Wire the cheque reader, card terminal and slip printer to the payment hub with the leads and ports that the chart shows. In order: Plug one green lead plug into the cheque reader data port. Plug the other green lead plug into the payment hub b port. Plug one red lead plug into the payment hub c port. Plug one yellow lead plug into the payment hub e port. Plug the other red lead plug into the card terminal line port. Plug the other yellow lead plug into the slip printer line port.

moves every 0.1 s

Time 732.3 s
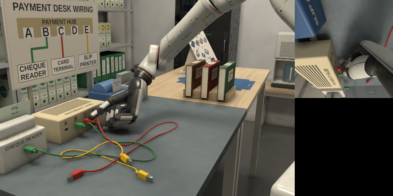C516 R457578470409515460522597486000t518568675i523593678m509564589r486561579l469560572e571478435

R498498499
R500499498
R501499497
R502499497
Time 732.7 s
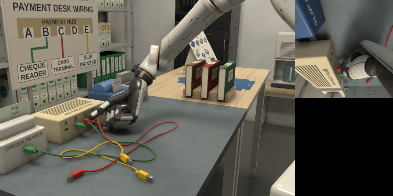C516 R457578470409515461522597486000t519567676i523593678m509564589r486561579l469560572e571477435

hold
hold
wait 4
Rt503517492i501483495l502500500
Rt500493500i500504500
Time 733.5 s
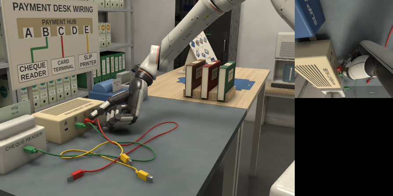C516 R457578470409515461521597487000t519567675i523593678m509564589r486561579l469560572e571477435

Rt500493500i499505500
Ri499506500
Rt500497500i500502500
Ri504499500
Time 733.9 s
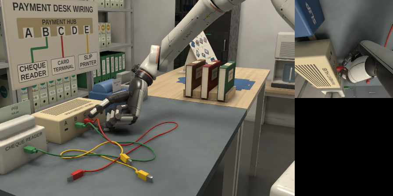C516 R457578469409515461521597487000t519560675i523599678m509564589r486561580l470560572e571477435

hold
Rt500499500i504499500
Ri504499500
Ri504498499
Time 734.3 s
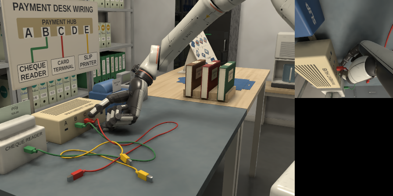C516 R457578469409515461522597486000t519559675i528596678m509564589r486561580l470560572e571477435

Ri504499499
Ri502500500
R503499500i499503501
R511499503i496505501
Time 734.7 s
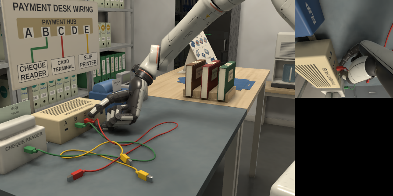C516 R457578469409515461522597487000t519559675i531595678m509564589r486561580l470560572e571476435

R519496504i496506501
R520487503i496505501
R515477502501499501500i499500500
R513470499502496503500i502497499
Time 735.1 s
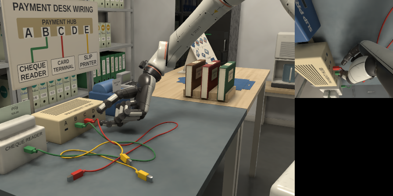C516 R465573471409515461521597487002t519559675i526601679m509564589r486561580l470560572e576472433

R512469496504493505500i503496499
R509480495507490508500
R504493494509488511500i501499500
R502502494509487512500
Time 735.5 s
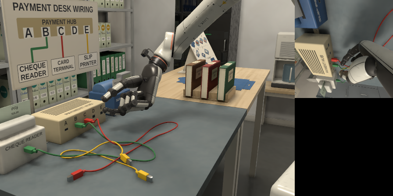C516 R468565468414510450512599499001t519559675i529597678m509564589r486561580l470560572e580469431

R502502494509487512500
R503501494509488511500
R503501494509488511500
R502502494509487511500
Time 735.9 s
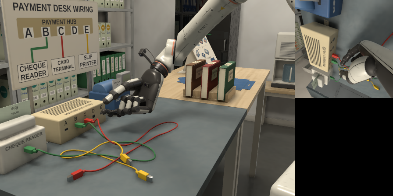C516 R470566465424504435494599513001t519559675i529597678m509564589r486561580l470560572e579471434

R502502494509487511500
R502501494509488511500
R502501493509488512500
R501500493509487512500
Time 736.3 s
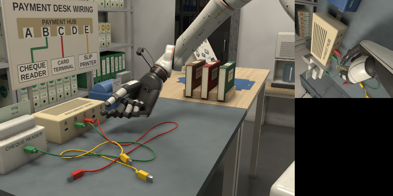C516 R471567461438502422473593524001t519559675i529597678m509564589r486561580l470560572e577475437

R501500494509488511500
R502500493509488511500
R502500493509487511500
R502501493509487511500
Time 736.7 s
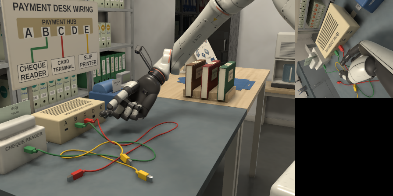C516 R472567458454505411453584529001t519559675i529597678m509564589r486561580l470560572e575478440

R501500493509488511500
R501500492509488511500
R501499492509488511500
R502500493509488511500
